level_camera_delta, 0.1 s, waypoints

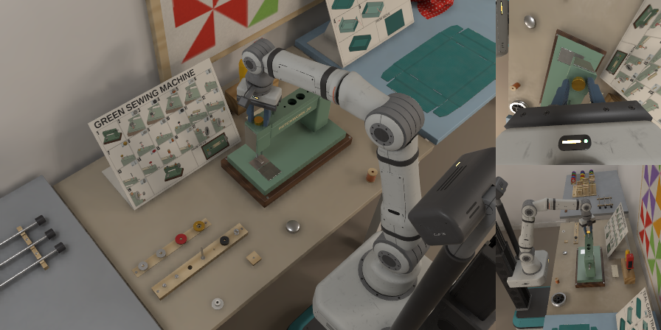R 34 1045 963, 1 100 0, -93 1 37, 35. Base. Camera 2079, 0 79 61, 100 0 0

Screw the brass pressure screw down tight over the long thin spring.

R500500500499400500500
